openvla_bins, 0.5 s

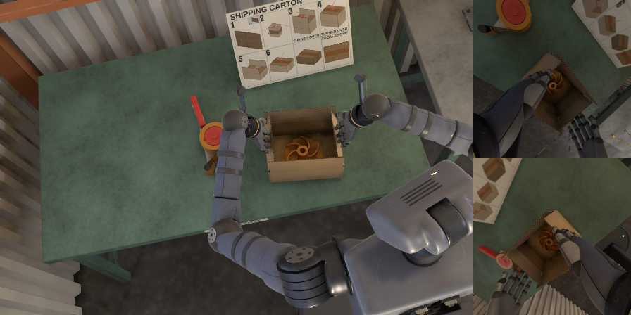R 253 -88 1552, -86 26 44, 48 12 87, 30, tips 56 104 75, 27 144 97, 4 155 100, -17 145 97, -40 123 85. L 151 -86 1563, 96 2 29, 29 -21 -93, 30, tips 55 -104 74, 27 -143 97, 5 -155 100, -18 -145 97, -40 -123 85. Base. Camera 1674, -12 -37 -92

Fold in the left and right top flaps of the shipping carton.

99 147 170 130 130 127 76 128 128 128 128 128 128 129 127 129 128 128 128 128 128 128 167 141 163 127 125 127 74 128 128 128 128 128 128 128 129 130 128 129 129 128 128 128 128 128 128
